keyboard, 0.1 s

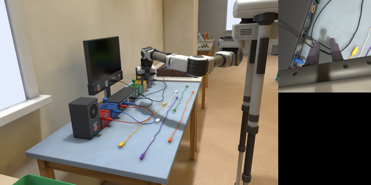R 18 351 1367, -11 90 41, 97 0 25, 26. Base. Camera 500, -2 29 96, 100 6 0

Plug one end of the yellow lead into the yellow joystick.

> d11 f8 s6 e4
